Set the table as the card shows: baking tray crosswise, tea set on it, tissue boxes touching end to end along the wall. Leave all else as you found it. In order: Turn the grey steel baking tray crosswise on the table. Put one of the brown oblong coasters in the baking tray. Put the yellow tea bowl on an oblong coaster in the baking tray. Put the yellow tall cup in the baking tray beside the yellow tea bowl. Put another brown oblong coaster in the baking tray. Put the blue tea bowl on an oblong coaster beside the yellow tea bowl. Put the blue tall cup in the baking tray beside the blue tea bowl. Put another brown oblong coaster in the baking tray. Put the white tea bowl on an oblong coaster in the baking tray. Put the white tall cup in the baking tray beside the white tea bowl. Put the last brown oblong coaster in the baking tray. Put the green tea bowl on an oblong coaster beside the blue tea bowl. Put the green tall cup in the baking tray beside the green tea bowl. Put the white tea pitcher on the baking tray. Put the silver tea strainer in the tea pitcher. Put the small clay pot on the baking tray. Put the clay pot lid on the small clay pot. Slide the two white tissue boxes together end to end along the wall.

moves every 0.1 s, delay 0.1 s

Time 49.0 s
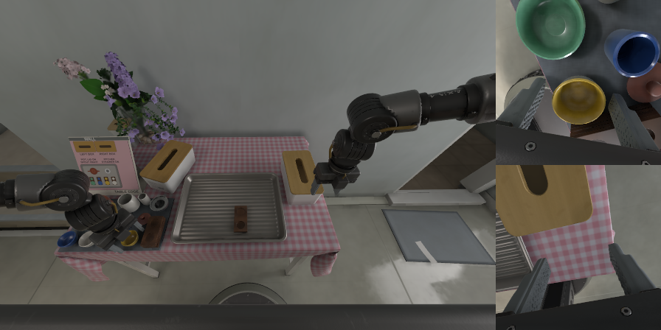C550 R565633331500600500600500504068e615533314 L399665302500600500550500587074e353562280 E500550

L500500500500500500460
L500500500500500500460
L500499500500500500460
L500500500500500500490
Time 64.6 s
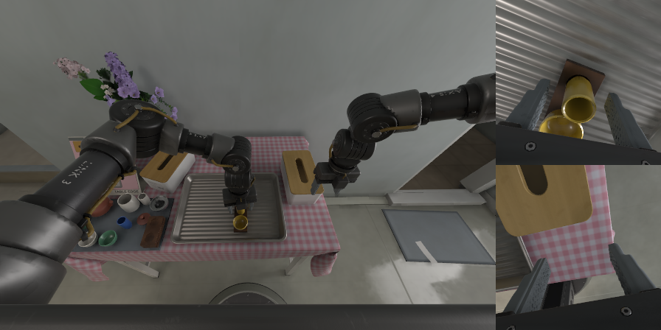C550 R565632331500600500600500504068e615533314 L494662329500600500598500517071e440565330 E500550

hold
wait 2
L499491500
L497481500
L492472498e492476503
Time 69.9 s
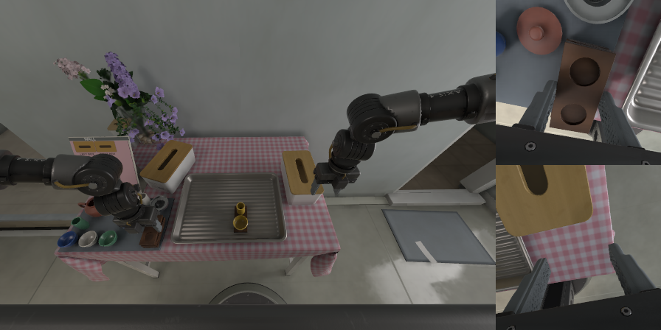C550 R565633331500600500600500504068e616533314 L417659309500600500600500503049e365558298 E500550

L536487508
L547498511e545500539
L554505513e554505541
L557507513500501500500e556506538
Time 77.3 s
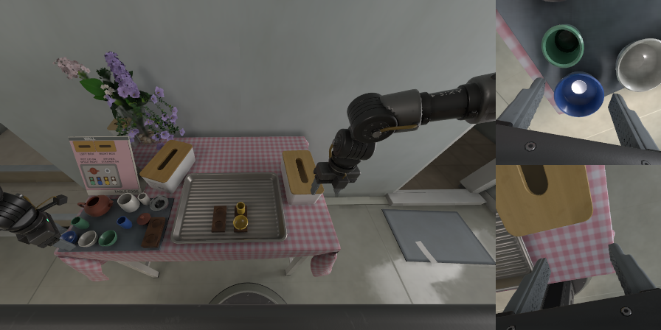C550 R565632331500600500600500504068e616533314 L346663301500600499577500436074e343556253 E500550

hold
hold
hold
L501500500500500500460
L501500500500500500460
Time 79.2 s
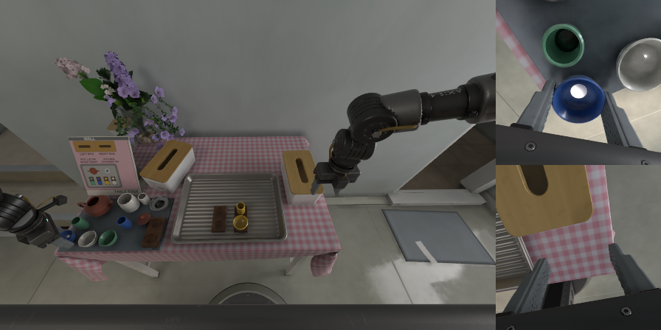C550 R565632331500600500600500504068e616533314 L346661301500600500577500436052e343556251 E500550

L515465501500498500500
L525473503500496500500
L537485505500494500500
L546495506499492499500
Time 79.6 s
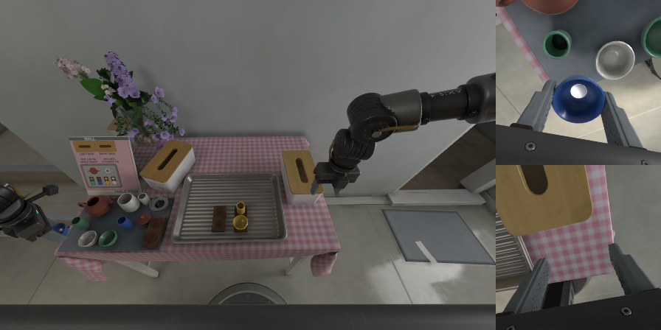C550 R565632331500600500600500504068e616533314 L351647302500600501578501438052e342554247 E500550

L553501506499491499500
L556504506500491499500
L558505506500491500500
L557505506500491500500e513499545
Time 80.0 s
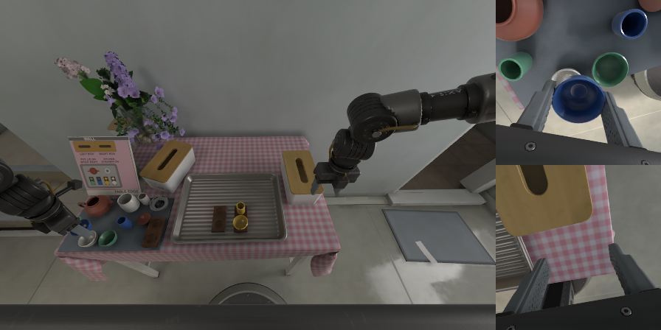C550 R565632331500600500600500504068e616533314 L372646304500600500585500447052e343554257 E500550

L557504507500491499500
L556504507500491499500
L557505506500491500500
L557505506500491500500
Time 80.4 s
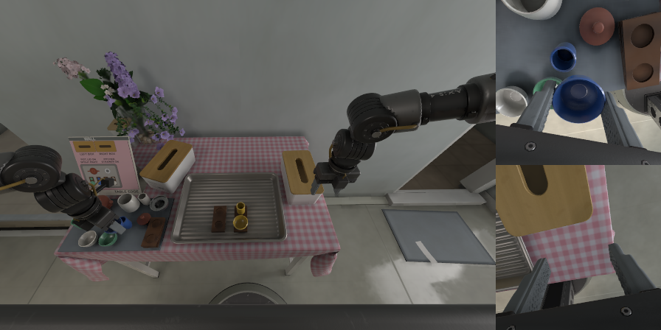C550 R565632331500600500600500504068e615533314 L395649307500600500591500459052e350554276 E500550

L557505506500491499500e536504553
L557505507500491499500
L556505507500491500500
L557505506500491500500
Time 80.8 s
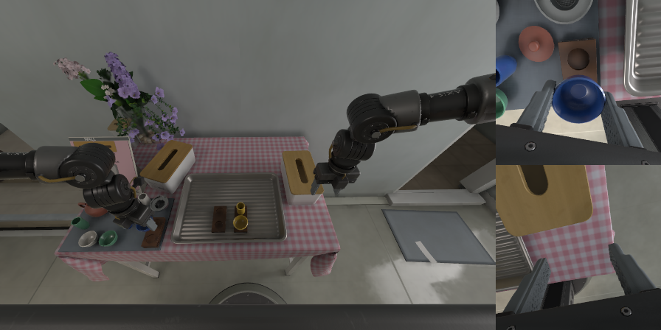C550 R565633331500600500600500504068e615533314 L419651310500600500596500471052e365557298 E500550

L558504506500491500500e556501546
L557504506500491500500e560495542
L557504507500491500500e561497536
L557505507500491499500
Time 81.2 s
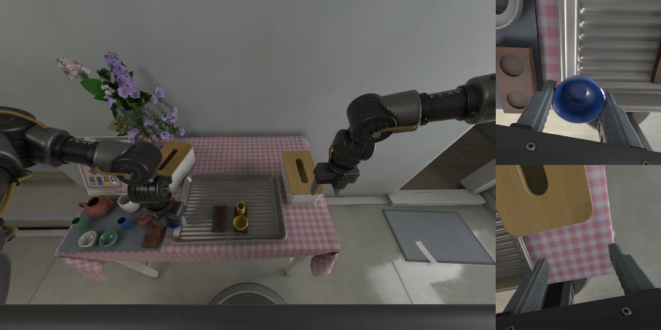C550 R565633331500600500600500504068e615533314 L442653312500600500599500483052e388558317 E500550

L556505506500492499500
L555505506500492500500
L545504505500493500500
L532502503500495500500
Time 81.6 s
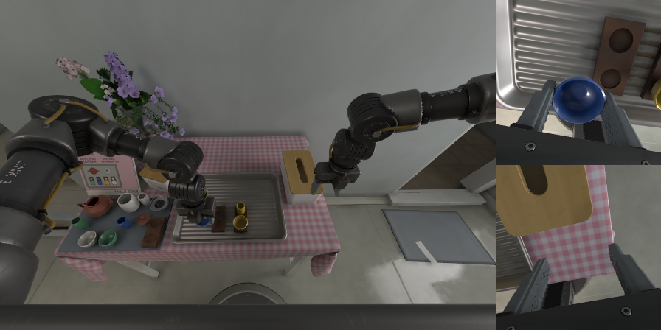C550 R565632331500600500600500504068e616533314 L465655315500600500600500495052e412560327 E500550

L517500502
hold
hold
L499500500
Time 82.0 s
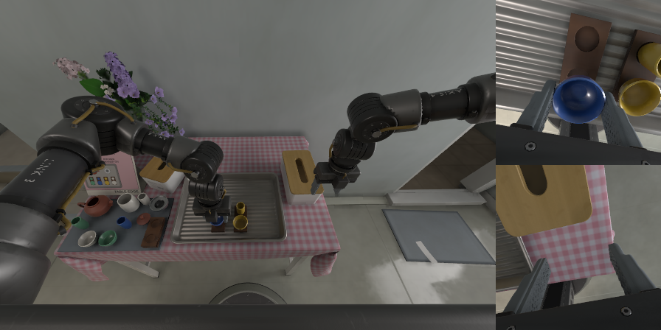C550 R565632331500600500600500504068e615533314 L474655316500600500600500500052e420562329 E500550

hold
L500504500
L500510500
L499515499
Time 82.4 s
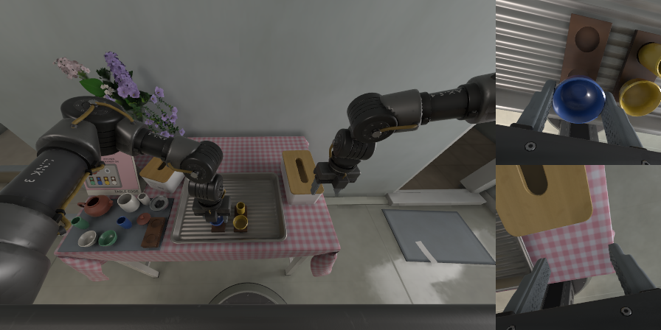C550 R565632331500600500600500504068e615533314 L474656316500600500600500499052e420562329 E500550

L499517499
L500516500
L500512500501499500500
L500506500
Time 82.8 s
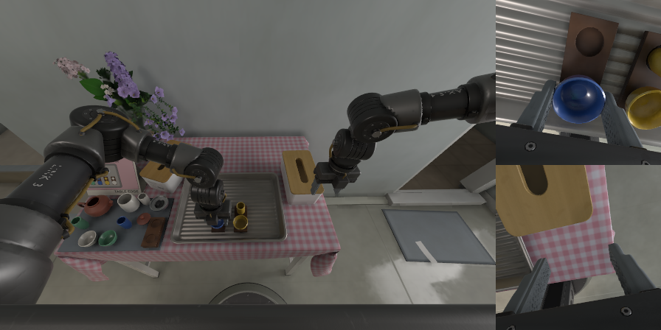C550 R565632331500600500600500504068e616533314 L473663316500600500600500499052e420567328 E500550

L500502500
hold
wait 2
L500500500500500500516
hold
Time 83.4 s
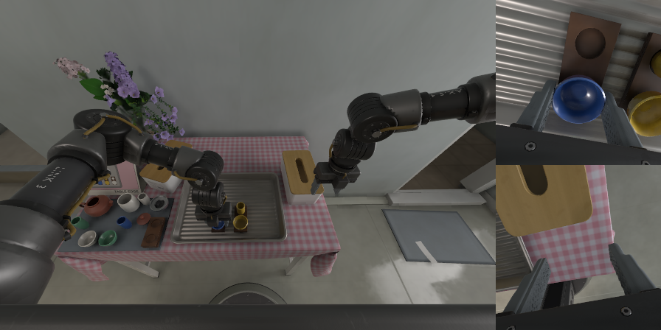C550 R565632331500600500600500504068e615533314 L473664316500600500600500500052e421569328 E500550

hold
hold
hold
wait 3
L499490499e500488502
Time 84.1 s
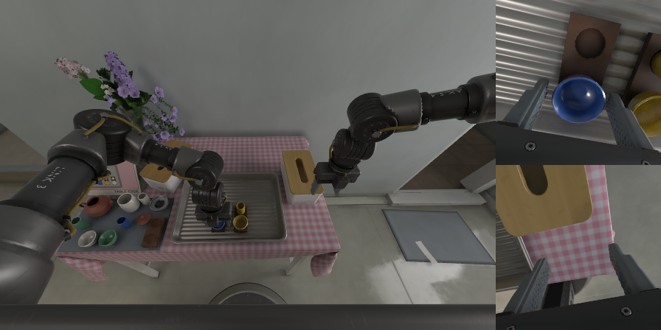C550 R565632331500600500600500504068e615533314 L474664316500600500600500500068e421569328 E500550

L498480499e498480503
L495469500
L490466500499501500500e490468501
L480468500500504500500e482462499
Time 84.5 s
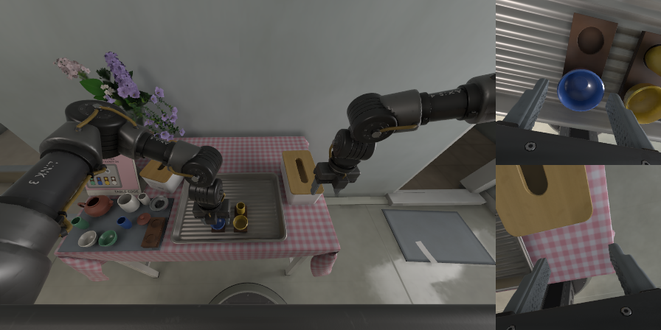C550 R565632331500600500600500504068e615533314 L472657316500600500600500500068e420563328 E500550

L469477500500506500500e471468494
L457487499499508500500
L450495499499509500500
L445499499500510500500
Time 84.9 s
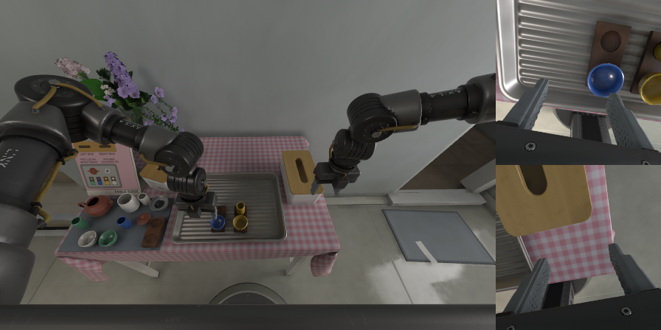C550 R565632331500600500600500504068e615533314 L461647316500600500600500493068e408550326 E500550

L443500500500510500500
L443500500500510500500
L443501499500510500500
L444501499500510500500
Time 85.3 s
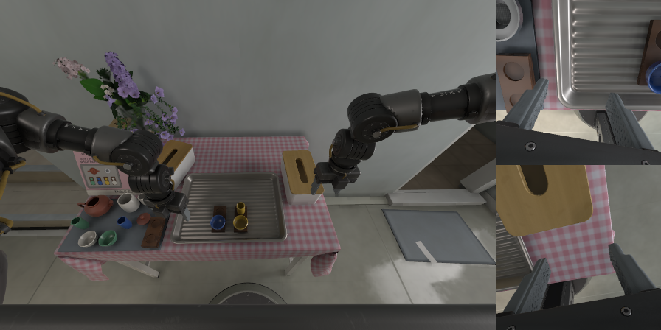C550 R565632331500600500600500504068e616533314 L438647316500600500598500479068e384550315 E500550

L443500499500510501500
L443500500500510501500
L443500500500510500500
L444501499500511500500
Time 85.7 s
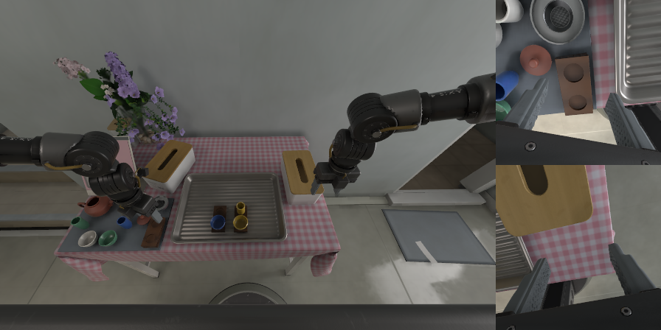C550 R565632331500600500600500504068e616533314 L415647316500600500594500465068e364550298 E500550

L446501499500510500500
L456500500500508501500e481497469
L468500500500506501500
L484500500
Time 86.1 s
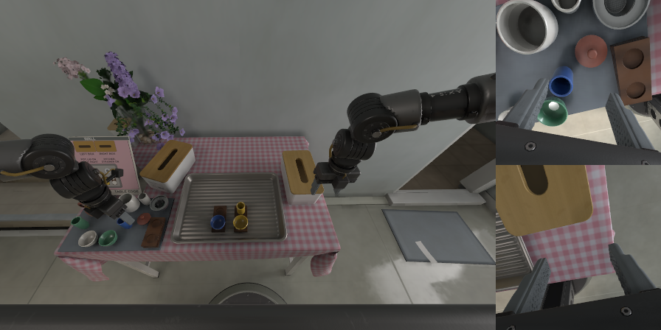C550 R565632331500600500600500504068e616533314 L394648315501600500588499453068e353550281 E500550

hold
hold
hold
L500506500
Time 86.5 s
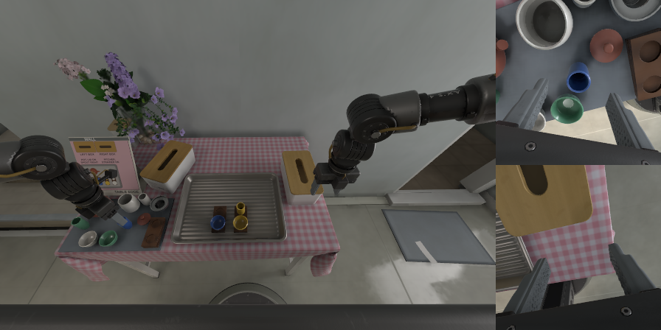C550 R565633331500600500600500504068e615533314 L389648315500600500587500450068e351550278 E500550

L500513500
L500521500
L499525500
L500525500
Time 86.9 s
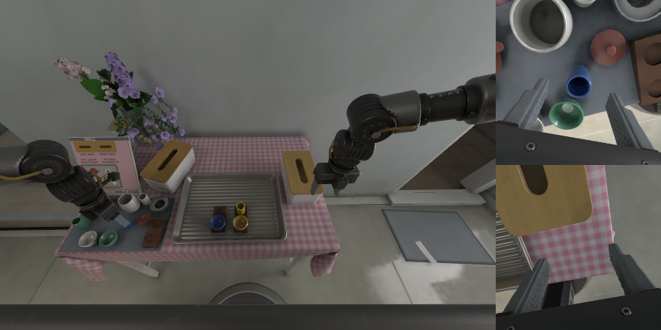C550 R565633331500600500600500504068e615533314 L389653315500600500587500450068e352553279 E500550

L500521500
L500515500
L500510500
L500505500
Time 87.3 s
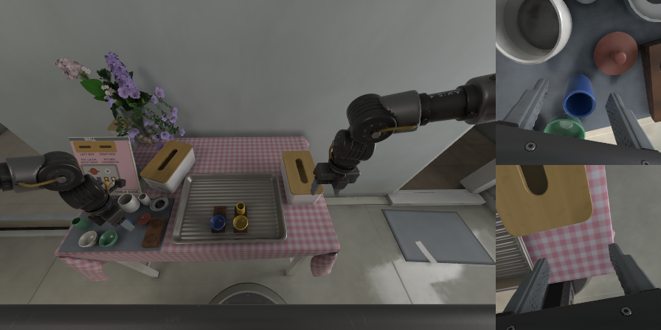C550 R565633331500600500600500504068e615533314 L389662315500600499587500450068e353557282 E500550

hold
hold
hold
L500500500500500500460
L500500500500500500460
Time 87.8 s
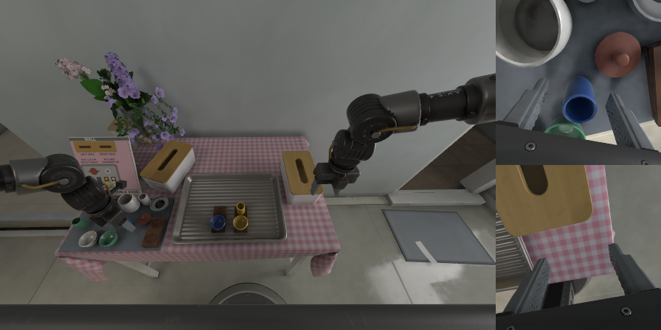C550 R565633331500600500600500504068e615533314 L389663315500600500587500450068e353558282 E500550

L501500500500500500460
L501500500500500500460
L500500500500500500462
hold
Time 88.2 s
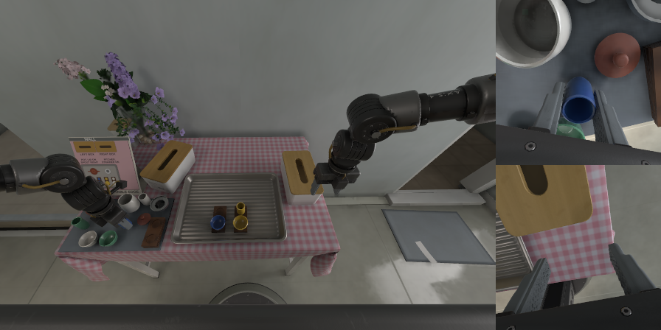C550 R565633331500600500600500504068e615533314 L389663315500600500587500450031e353558282 E500550

hold
hold
L501492500
L503484500
L509476501500499500500
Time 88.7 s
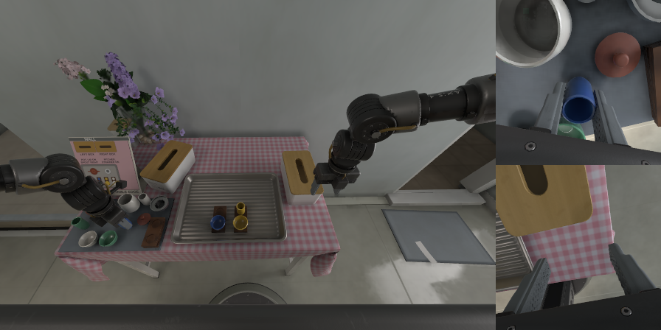C550 R565633331500600500600500504068e615533314 L389662315500600500587500450031e353557281 E500550

L517474502500498500500e503486508
L529479505500495500500e511488520
L540488507500492500500e519494531
L548495508499491500500e527499540
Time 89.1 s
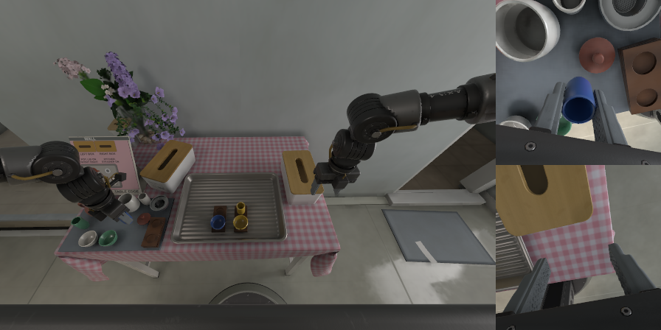C550 R565632331500600500600500504068e616533314 L396653317500600500588500453031e355552285 E500550

L552498509500491500500e532501543
L554499509500491500500e536502543
L554499509500491499500e539501541
L554499509500490499500
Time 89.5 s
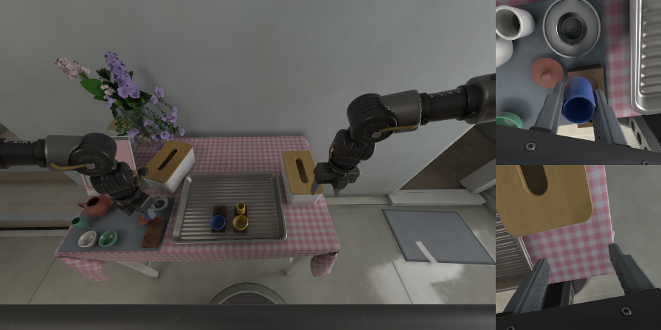C550 R565633331500600500600500504068e615533314 L416651320499600500594501465031e367552301 E500550

L553499509500490500500
L553500509500491500500
L554499509500491500500
L554499509500490500500
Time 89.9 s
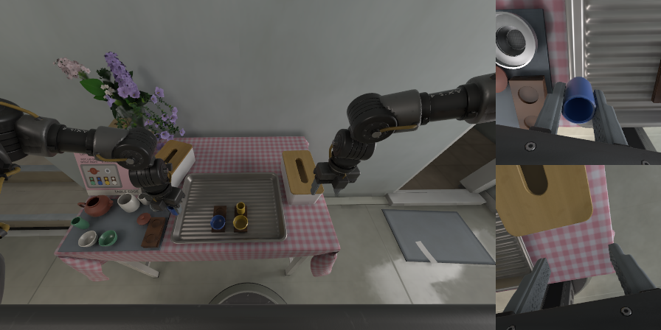C550 R565632331500600500600500504068e615533314 L438651324500600500598500478031e386553316 E500550

L553499508500490500500
L553499508501491499500e550501519
L551499508501491499500
L542499507500493500500
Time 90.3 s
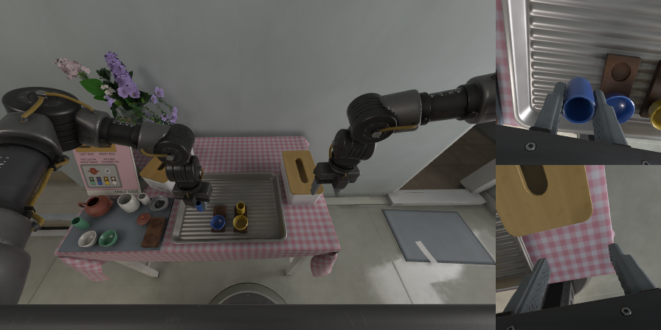C550 R565632331500600500600500504068e615533314 L460651327500600500600500492031e406555326 E500550

L529500505500495500500
L515500503
hold
hold
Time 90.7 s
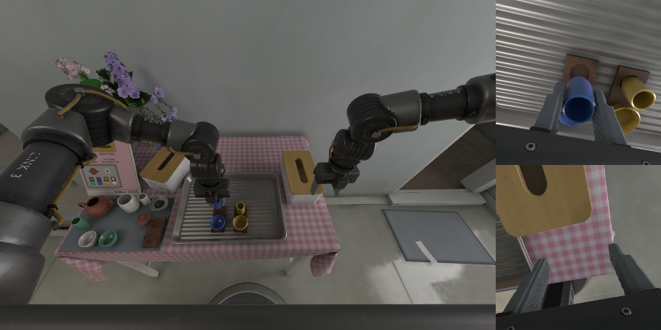C550 R565633331500600500600500504068e615533314 L473651329500600500600500500031e418556329 E500550

hold
hold
L500505500
L500511500500499500500
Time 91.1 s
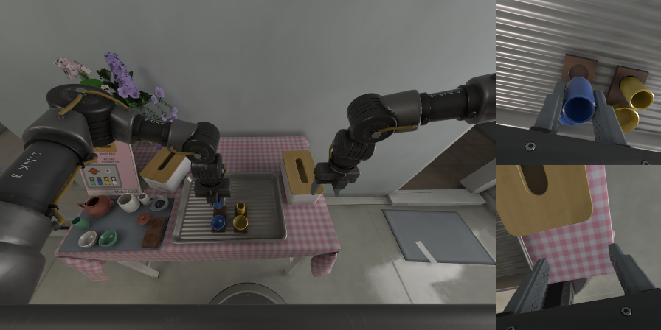C550 R565633331500600500600500504068e615533314 L473651330500600500600500499031e419556329 E500550

L499518499
L499522499
L500520500
L500515500
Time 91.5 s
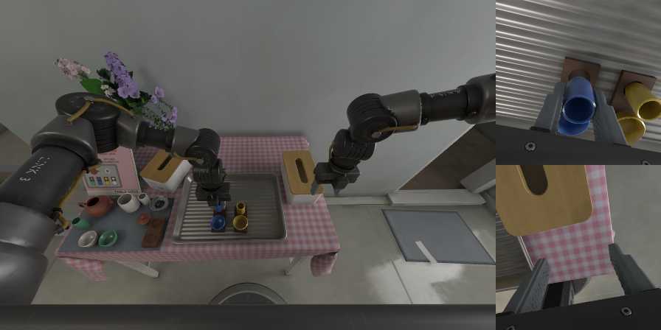C550 R565633331500600500600500504068e615533314 L473658329500600500600500500031e419561329 E500550

L500509500
L500506499
L500503500
hold
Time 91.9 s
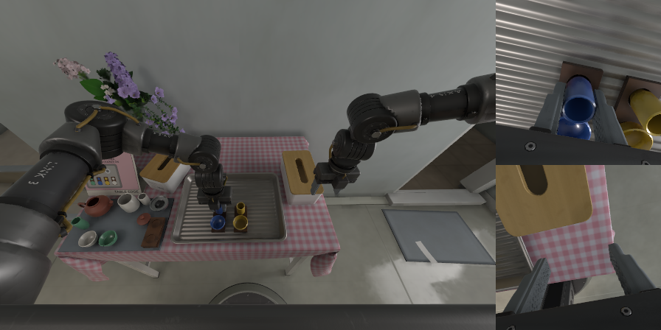C550 R565633331500600500600500504068e615533314 L473662329500600500600500500031e420564328 E500550

hold
hold
L500500500500500500539
hold
hold
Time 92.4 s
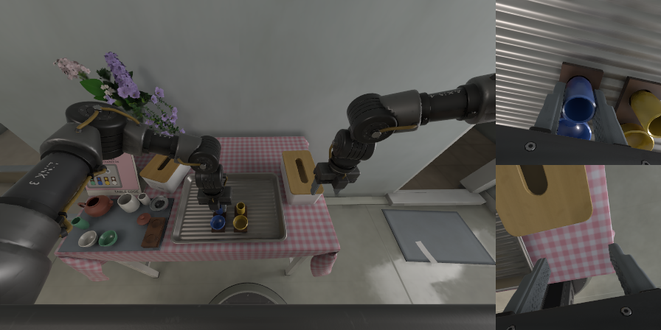C550 R565633331500600500600500504068e615533314 L473663330500600500600500500032e420565328 E500550

hold
hold
hold
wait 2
L499491499
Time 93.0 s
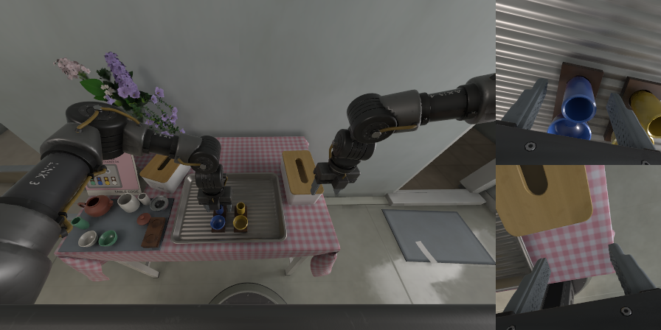C550 R565633331500600500600500504068e615533314 L473663330500600500600500500070e420565328 E500550

L498482499
L493473498
L487470495
L477474492
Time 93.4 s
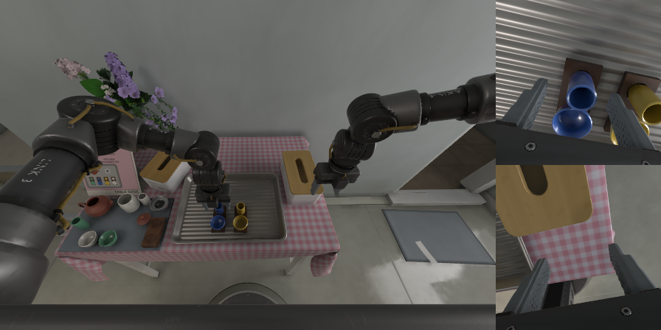C550 R565633331500600500600500504068e615533314 L472657329500600500600500500070e418560328 E500550

L467483488e469483493
L458492485
L452497483
L449500482
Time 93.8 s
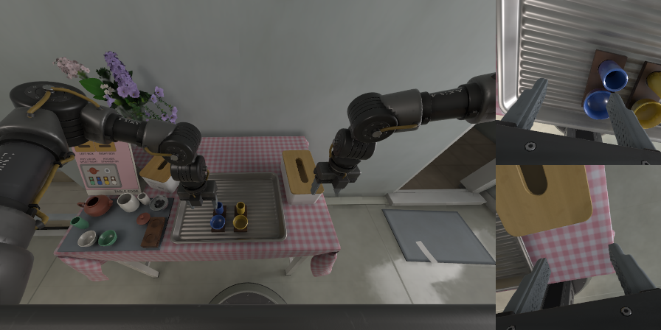C550 R565632331500600500600500504068e615533314 L460648325500600501600500500070e405553325 E500550

L449501481
L449502481
L449501481e451497468
L449501481
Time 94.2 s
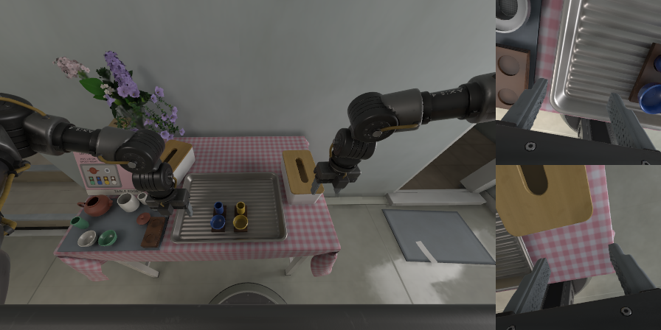C550 R565632331500600500600500504068e616532314 L439648317500600501600500500070e385553315 E500550

L451501483
L460502485
L472501490
L485500495
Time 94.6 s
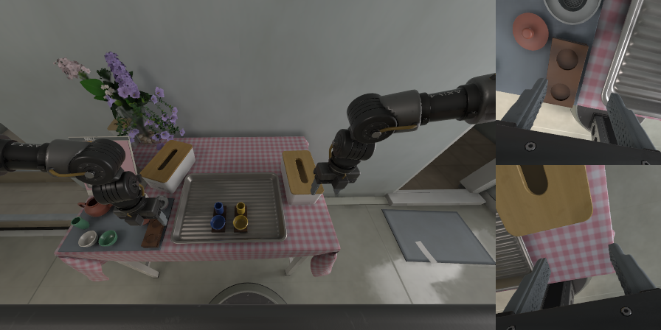C550 R565633331500600500600500504068e616533314 L420649310500600500600500500070e367553300 E500550

hold
hold
hold
hold
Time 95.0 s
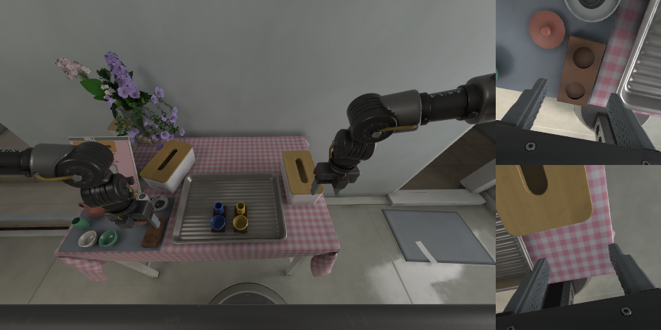C550 R565633331500600500600500504068e615533314 L416649309500600500600500500070e363553296 E500550

L500506500500501500500
L500513500
L500521500
L500525500
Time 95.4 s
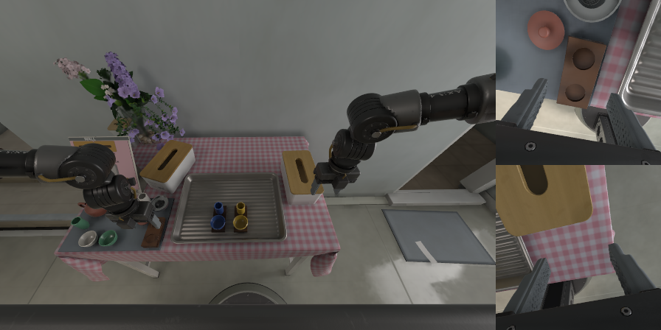C550 R565632331500600500600500504068e615533314 L416652309500600500600500499070e363555297 E500550

L500525500
L500521500
L500515500e504506503
L500510499e503504502
